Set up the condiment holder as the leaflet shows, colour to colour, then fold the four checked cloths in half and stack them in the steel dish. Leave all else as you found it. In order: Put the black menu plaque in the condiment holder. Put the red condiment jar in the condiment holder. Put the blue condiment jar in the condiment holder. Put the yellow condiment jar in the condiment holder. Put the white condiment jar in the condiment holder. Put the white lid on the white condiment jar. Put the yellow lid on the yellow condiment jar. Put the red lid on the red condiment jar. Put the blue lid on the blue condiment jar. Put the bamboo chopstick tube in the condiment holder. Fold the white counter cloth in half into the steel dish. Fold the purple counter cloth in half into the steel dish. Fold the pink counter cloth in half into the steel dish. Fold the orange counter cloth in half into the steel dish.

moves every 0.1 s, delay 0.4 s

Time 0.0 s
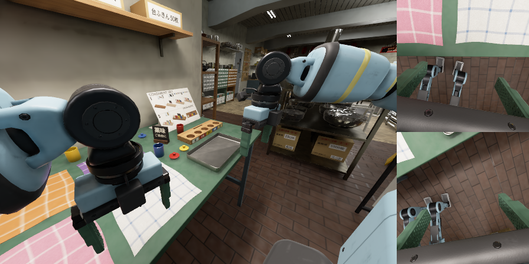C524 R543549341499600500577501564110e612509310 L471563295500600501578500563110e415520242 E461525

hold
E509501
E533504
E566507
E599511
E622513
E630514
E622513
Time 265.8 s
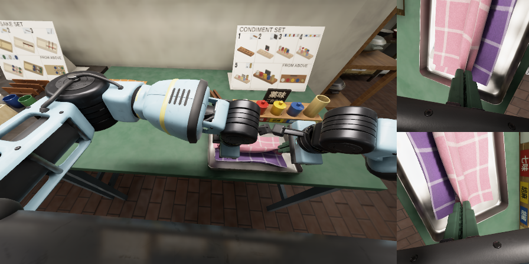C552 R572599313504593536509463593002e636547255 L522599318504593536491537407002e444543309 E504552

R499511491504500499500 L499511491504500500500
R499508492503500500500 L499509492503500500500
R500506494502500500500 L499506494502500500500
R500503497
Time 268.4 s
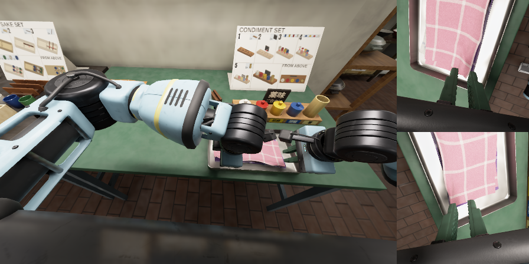C552 R572596305503595532509468594017e637546252 L522596310503594533491533406017e444542310 E504552

R500487508494500501500 L501487507494499501500
R500493504497500500500 L501493503497500500500
R501498501499500500500 L500497501499500500500
hold
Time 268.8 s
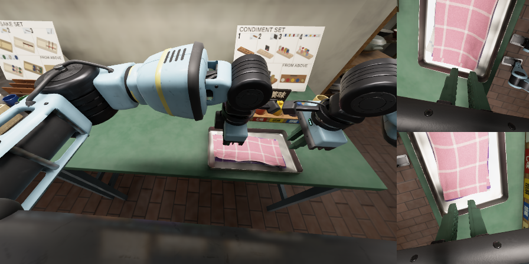C552 R572583311501599513507487599017e633540260 L522584316501599513492513401017e445538309 E504552

hold
hold
B502502500
B505506500
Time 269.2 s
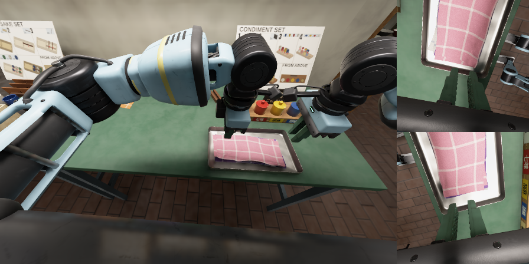C552 R572580314501600507507493599017e631539263 L522580317501600507492507401017e446537309 E504552

B509510500
B514515500
R499500501 B518519500
B520523500
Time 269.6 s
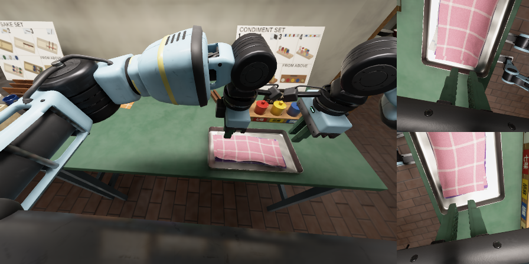C552 R572580314500600507507493599017e631539263 L522580317500600507493507401017e446537309 E504552

B523526499
B526529499
B529532500
B531534500
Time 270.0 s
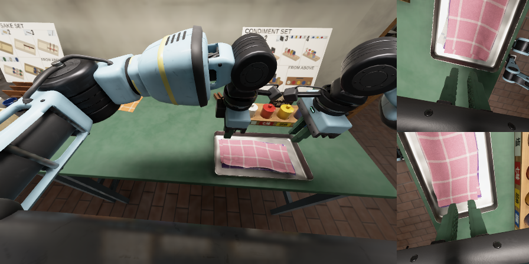C552 R572580314500600507507493599017e632539262 L522580317500600507493507401017e447537308 E504552

B532535499
B533537499
B534538500
B534538500
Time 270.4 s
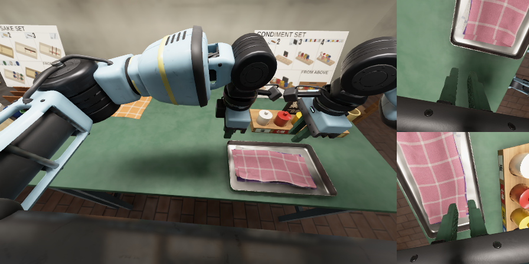C552 R572580314500600507507493599017e633539261 L522580317500600507493507401017e447537308 E504552

B534538500
B534537499
B533536499
B531535500
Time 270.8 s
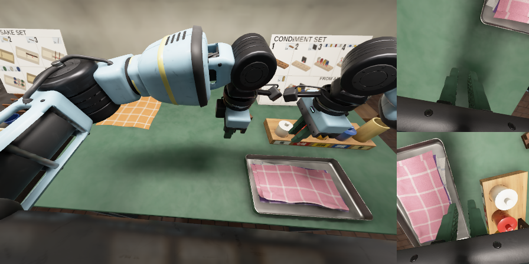C552 R572580314500600507507493599017e633539261 L522580317500600507493507401017e448537307 E504552

B529533500
L500500499 B527530500
B524526499
B521523499
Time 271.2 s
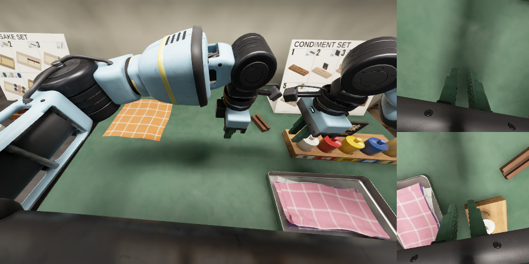C552 R572580314500600507507493599017e633539261 L522580317500600507493507401017e447537307 E504552

B518520500
B514516500
B510511500
B507507500
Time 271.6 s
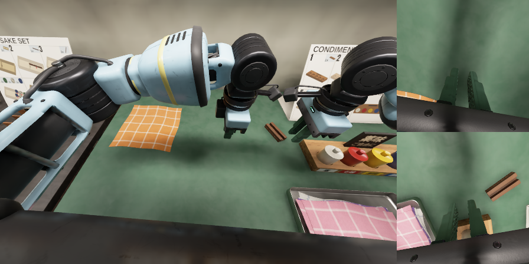C552 R573580313501600507507493599017e632539263 L522580317501600507493507401017e446537309 E504552

hold
hold
hold
hold
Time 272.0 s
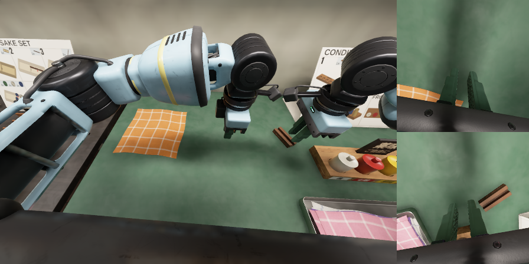C552 R573580313501600507507493599017e632539263 L522580317501600507493507401017e446537309 E504552

hold
hold
R491501503 L491501503
R481502506500500500504 L481502507500500500505
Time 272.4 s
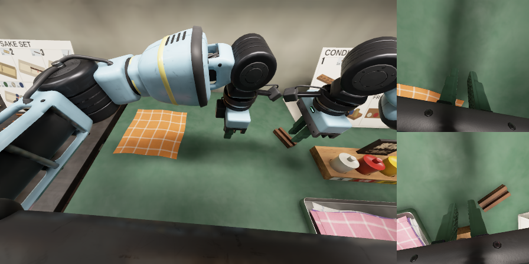C552 R572580314500600507507493599017e631539264 L522580317500600507493507401017e445537310 E504552

R468504510499501500500 L468504512499500500500
R460506513499501500505 L460506514499501500505
R457506514 L457506515499501500500
R457505513499500500503e468500531 L457505515499501500504
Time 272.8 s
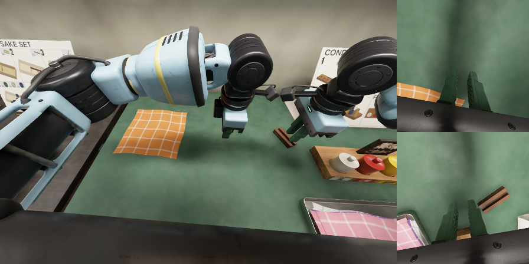C552 R570580315500600507507493599017e630539265 L520580318500600507493507401017e444537310 E504552

R457505513e466499529 L457505514e462502495
R457505514499501501503e465500526 L457506514498500500500e463501493
R457506514 L457506515
R457506513499501500503 L457506516499501501506
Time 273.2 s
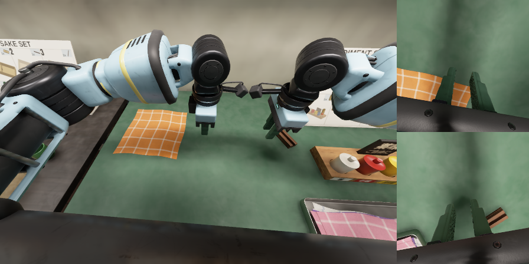C552 R553582320501600506508494600028e620540277 L503582324501600506492506401028e429540310 E504552

R457506513 L458505515499501501500
R457505514500500501503 L458505515499501500503
R457506514500500501500 L457506515
R457505513499501500503e458499513 L457505515499500500503
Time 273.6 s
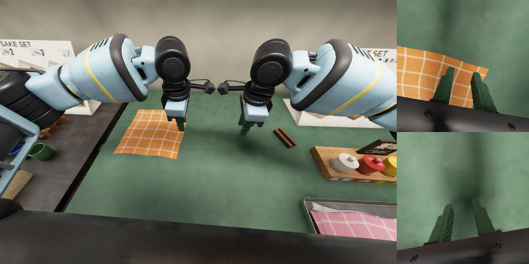C552 R537584326500600504509496599031e604541289 L487585330501600504491504400028e413541307 E504552

R457505513499501500500e456498511 L457505515e475499486
R458505514499501500503e456499508 L457506515499501501503e477498486
R458506513e455501505 L458505516
R457506513500500501503e453501503 L458506515499501500503
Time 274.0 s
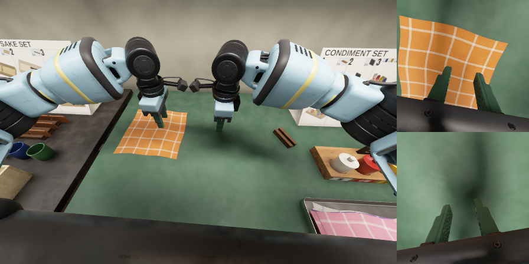C552 R516587332500600503510497599040e587542297 L466587337501600503490503401040e399543301 E504552

R457506514500500501500e451499500 L457505515
R459508513499501500500 L459508514499500500500
R467517509 L466517511
R476526506 L476525507
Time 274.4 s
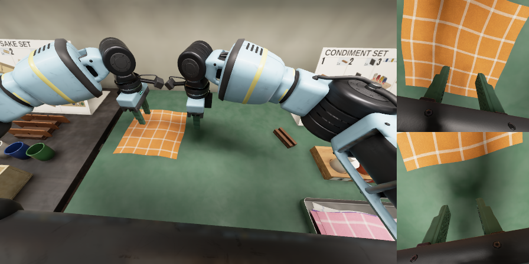C552 R498589338501600501511499599046e567542301 L447589344500600501489501401046e389543295 E504552

R486527504 L486527503
R492522501 L493522501
R497513500 L497513500
hold
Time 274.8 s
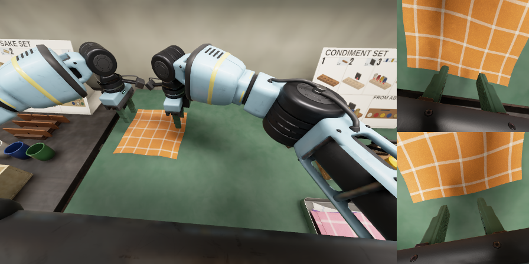C552 R482595343500600500512500599046e546542300 L431595349501600500488500401046e383545291 E504552

hold
hold
hold
R501504502 L499505500
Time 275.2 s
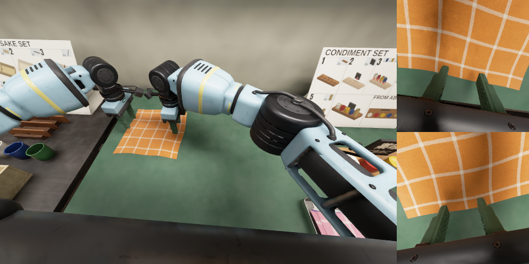C552 R479603344500600500512500599046e540547298 L428603350500600500488500401046e381548289 E504552

R501510503 L499510500
R501514502 L499514500
R500514500 L500514500
R500512500 L500512500
R500510500 L500510500
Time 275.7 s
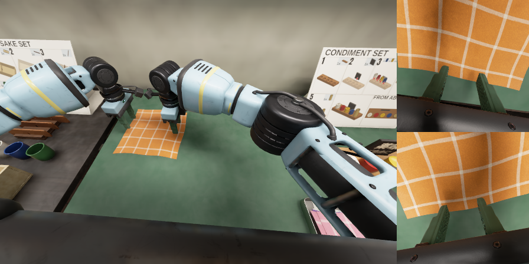C552 R479603344500600500512500599046e540548298 L428603350500600500488500401046e381549289 E504552

R500507500 L500507500
R500505500 L500505500
R500504500 L500504500
R500503500 L500503500
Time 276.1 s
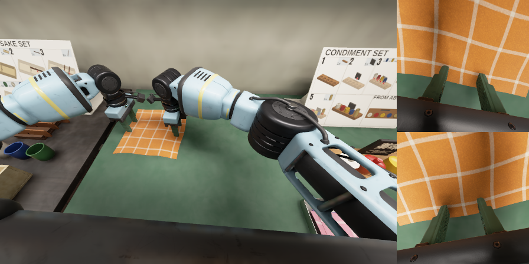C552 R479608344500600500512500599046e540551297 L428608350500600500488500401046e381551288 E504552

R500502500 L500502500
hold
hold
R500502500500500500496 L500502500499501500496
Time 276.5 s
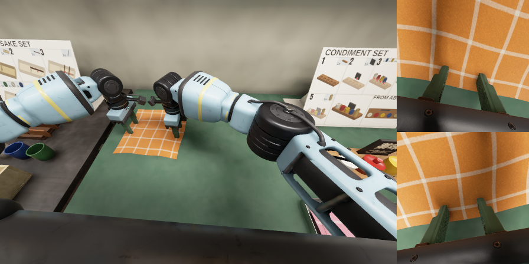C552 R480611345500600500512500599046e539552297 L428611350500600500488500401046e381552288 E504552

Le501497501
R500502500
hold
hold
R500502501500500500496 L500502499500500500495
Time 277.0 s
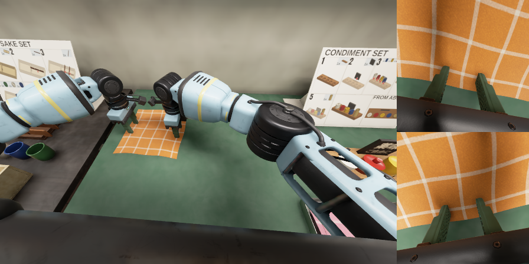C552 R479612345500600500512500599042e539552297 L428612350500600500488500401042e381552289 E504552

hold
hold
hold
R500502500500500500495 L500502499499499500496
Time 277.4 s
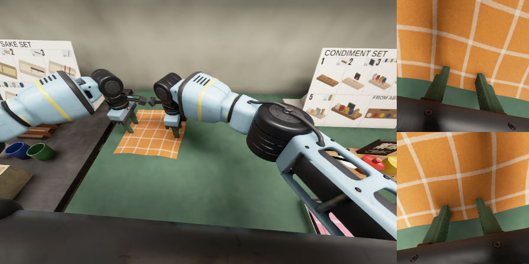C552 R479612345500600500512500599039e539552297 L428612350500600500488500401038e381552289 E504552

hold
L500502500
hold
R500502501500500500496 L500502500499500500496
hold
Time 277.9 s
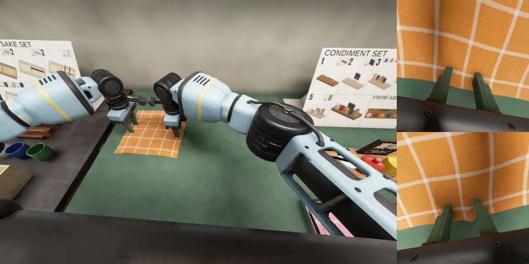C552 R479612345500600500512500599034e539552297 L428612350500600501488501401034e381552289 E504552

hold
hold
R500502500500500500495 L500502499500500500496
hold
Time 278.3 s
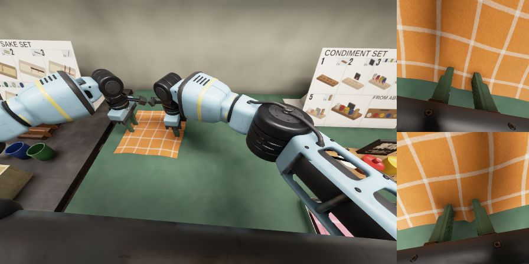C552 R479612345500600500512500599030e539552297 L428612351500600500488500401030e381552289 E504552

hold
hold
R500502500500500500496 L500502499499500500495
hold
hold
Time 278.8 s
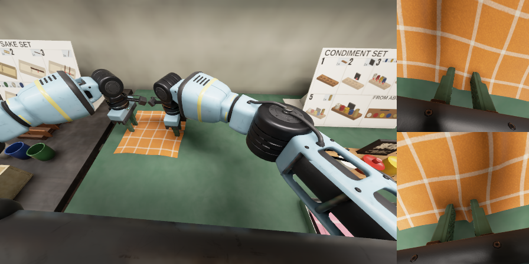C552 R479612345500600500512500599026e539552297 L428612350500600501488501401026e381552289 E504552

hold
R500502501500500500495 L500502499499501500496
hold
L500502499500500500500
hold
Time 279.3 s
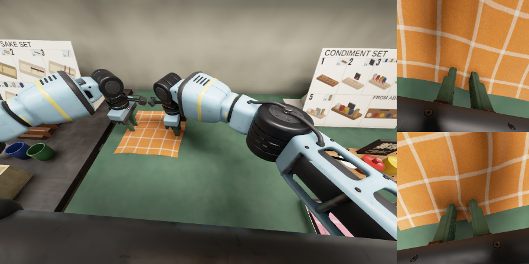C552 R479612345500600500512500599022e539552297 L428612350500600500488500401022e381552289 E504552

R500502500500500500497 L499502500499500500496
hold
hold
hold
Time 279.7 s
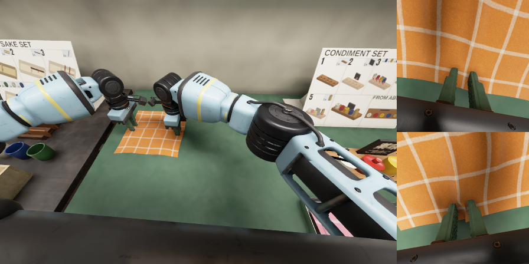C552 R479612345500600500512500599018e539552297 L428612350500600500488500401018e381552289 E504552

R501502500500500500496 L500502499500500500497
hold
hold
hold
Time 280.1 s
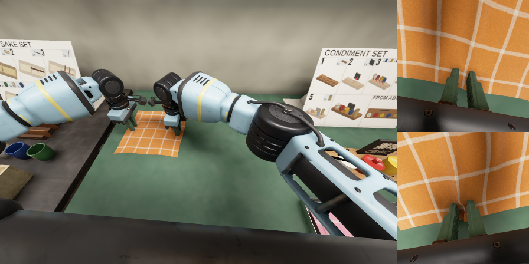C552 R479612345500600500512500599015e539552297 L428612350500600500488500401014e382552289 E504552

R500502501500500500496 L499502500499500500496
hold
hold
hold
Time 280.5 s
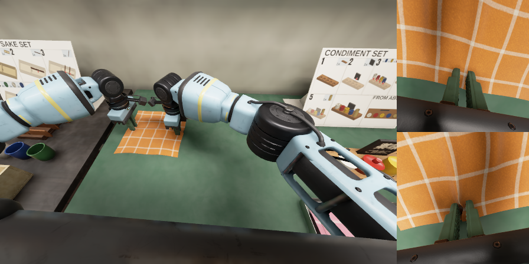C552 R479612345500600500512500599011e539552297 L428612350500600500488500401011e381552289 E504552

R501502500500500500497 L500502499500499500497
hold
hold
hold
hold
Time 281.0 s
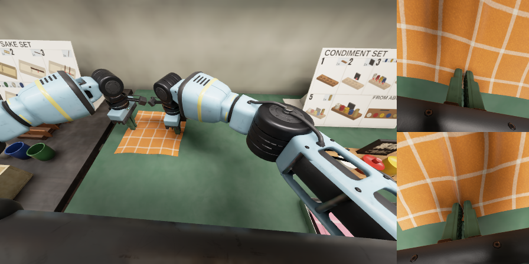C552 R479612345500600500512500599006e539552297 L428612350500600500487500401005e382552289 E504552

R500502500499501500504
hold
hold
hold
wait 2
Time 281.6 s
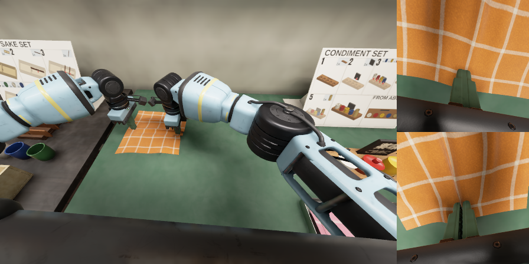C552 R479612345500600500512500599002e539552297 L428612350500600500488500401000e381552289 E504552

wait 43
R500501500500500500518 L499500499
R500500500500500500528 L499497499499500500520
R501498500 L500494500
R501496500500500500517 L500492501500500500540
R500493500 L500493500500500500529
R500492500 L500493500
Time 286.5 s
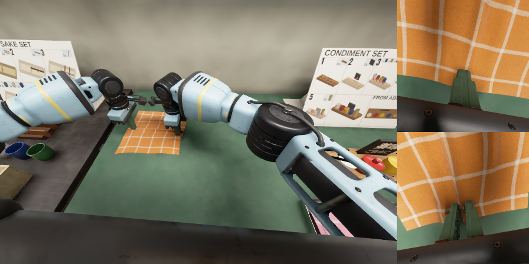C552 R479612345500600500512500599011e539552297 L428612350500600500488500401000e381552289 E504552

R500491500 L500493500
R500490500 L500494500
R500493500
L500499500
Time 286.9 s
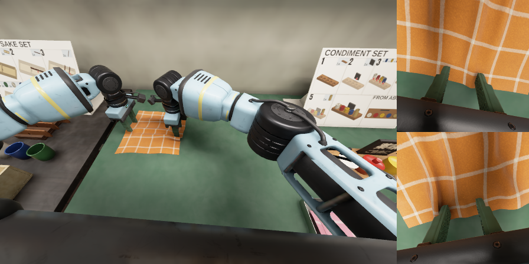C552 R479610345500600500512500599042e540552297 L428609350500600500488500401042e381551289 E504552

hold
hold
R493503498500500499497 L506502498500500500497
R489504498 L511504496
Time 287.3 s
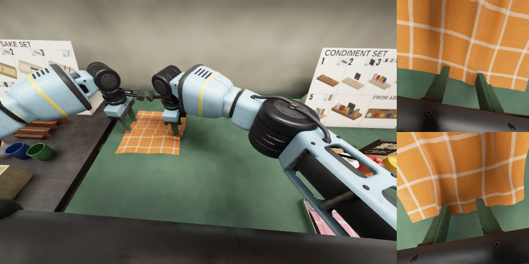C552 R479606345500600500512500599042e540550298 L428607350500600500488500401042e381550289 E504552

R491503498 L509504497
hold
hold
hold
hold
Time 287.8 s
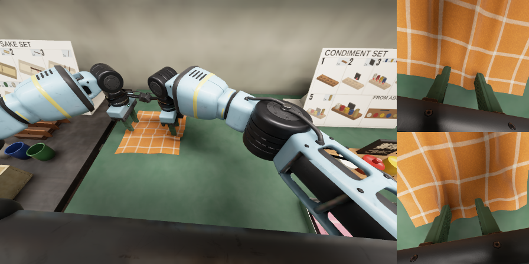C552 R477607344500600500512500599039e537550297 L430607349500600500488500401039e382551289 E504552

hold
R502503498 L500503500
R504507497 L500507500
R503509498 L500509500
R501508500 L500508500
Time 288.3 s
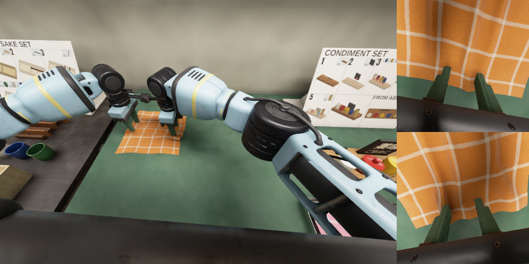C552 R476608344501600500512500599039e536550296 L431608349500600500488500401039e382551290 E504552

R500506500 L500506500
R500504500 L500504500
R500502500e501499500 L500503500
R500502500e501499500 L500502500
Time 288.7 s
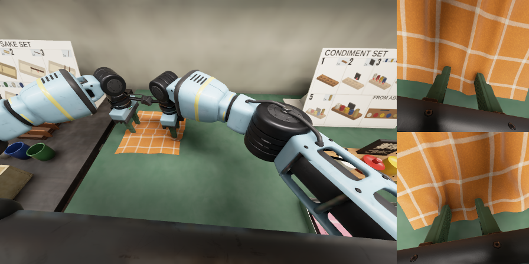C552 R477610343501600500512500599039e538552297 L431611349500600499488499401039e382552290 E504552

Re501499500
hold
hold
hold
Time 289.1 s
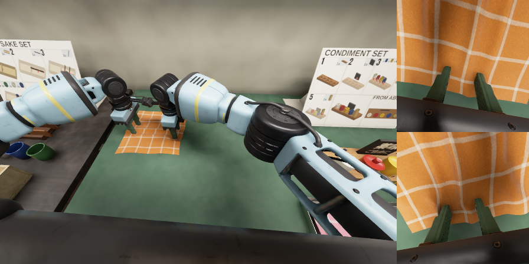C552 R477612343500600500512500599039e538552297 L431612349500600500488500401039e382553290 E504552

R500501501500500500495 L500502500500500500495
hold
hold
R500501500
R500501500500500500497 L500502499499500500496
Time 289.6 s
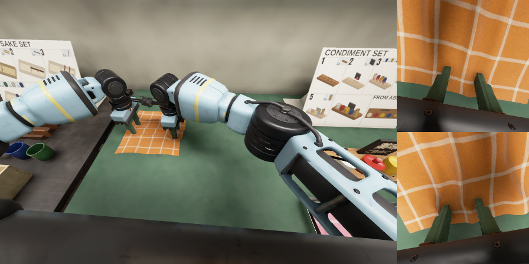C552 R477612343501600500512500599039e538552297 L431612349500600500488500401039e382553290 E504552

hold
hold
hold
R500501501500500500495 L500502499500501500496
hold
